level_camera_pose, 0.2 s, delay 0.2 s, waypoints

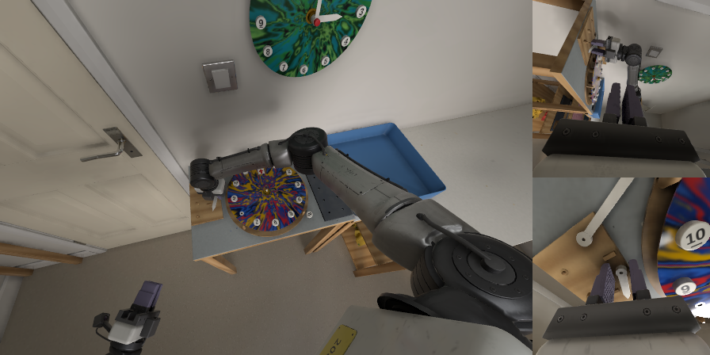R -196 678 327, 1 100 9, 100 0 -10, 26. L -296 574 8, 21 -2 98, 0 -100 -2, 8. Base. Head -43 59. Camera 692, 0 86 51, 100 0 0
R451669332501600509600500490026 L426644252521498598500400498008 B500500500 E500500

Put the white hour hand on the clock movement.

R451669332501600509600500490000 L426644252521498598500400498009 B499500500
